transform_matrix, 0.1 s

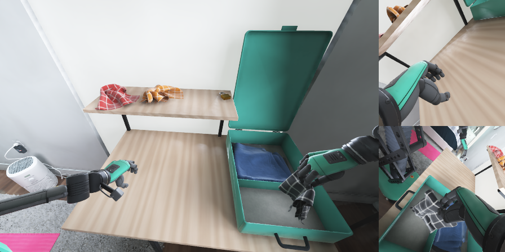R 383 -359 235, 0 -7 -100, -1 100 -7, 0, tips 16 46 122, 21 60 125, 4 60 125, -13 54 122, -28 56 109. L 401 293 129, 20 -2 -98, -96 21 -20, 44, tips 15 -17 124, 21 -77 125, 4 -77 125, -13 -77 122, -28 -79 110. Base. Head 6 37. Camera 98 9 675, 77 8 -63, 11 -99 0
right matrix: -1.000 -0.010 -0.001 0.383 -0.010 0.997 -0.075 -0.359 0.002 -0.075 -0.997 0.235; gripper: 0.000; thumb: 0.016 0.046 0.122; index: 0.021 0.060 0.125; middle: 0.004 0.060 0.125; ring: -0.013 0.054 0.122; little: -0.028 0.056 0.109
left matrix: -0.206 -0.958 0.199 0.401 -0.978 0.206 -0.024 0.293 -0.018 -0.200 -0.980 0.129; gripper: 0.044; thumb: 0.015 -0.017 0.124; index: 0.021 -0.077 0.125; middle: 0.004 -0.077 0.125; ring: -0.013 -0.077 0.122; little: -0.028 -0.079 0.110
base: 0.000 0.000 0.000
head: 0.107 0.653

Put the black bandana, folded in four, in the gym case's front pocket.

right matrix: -1.000 -0.011 -0.006 0.383 -0.010 0.994 -0.110 -0.383 0.007 -0.110 -0.994 0.218; thumb: 0.018 0.065 0.112; index: 0.020 0.044 0.119; middle: 0.004 0.052 0.122; ring: -0.013 0.053 0.122; little: -0.028 0.057 0.109
left gripper: 0.045; little: -0.028 -0.080 0.110
head: 0.108 0.655
